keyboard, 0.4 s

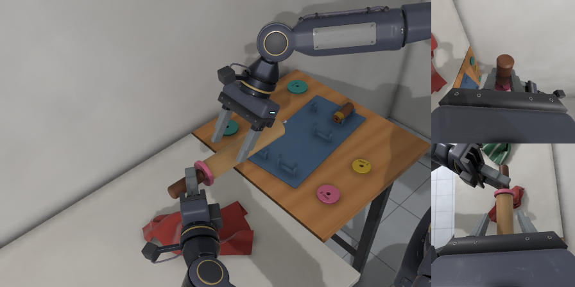R -16 618 606, -43 84 -35, -66 -2 75, 64. L -93 653 552, -13 0 99, -1 -100 0, 27. Base. Camera 869, -5 71 70, 100 7 0

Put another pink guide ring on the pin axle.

R> d43 r10 w10 i7 q13 j2 z10 L> x27
